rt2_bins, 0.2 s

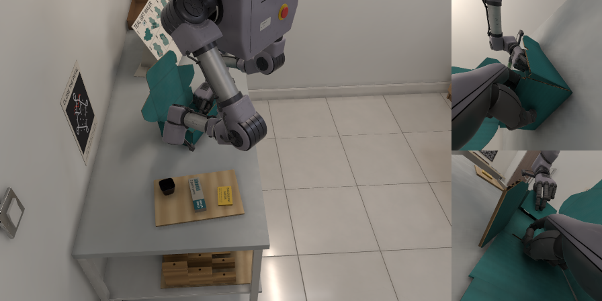R 262 -48 -16, -8 40 -91, -18 89 41, 0, tips 33 79 93, 26 110 122, 5 40 64, -11 38 59, -27 37 54. L 212 152 55, 53 -6 -85, -23 95 -22, 28, tips 15 -29 123, 23 -73 126, 5 -70 124, -11 -41 63, -27 -38 57. Base. Camera -653 885 1110, 45 -53 -72, -77 -64 -2

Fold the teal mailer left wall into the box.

0 128 128 128 128 128 128 255 128 128 128 128 128 128 128 128 128 128 128 128 128 128 128 128 128 128 128 128 128 226 128 125 127 127 130 128 128 130 128 128 128 128 128 127 127 128 128 128
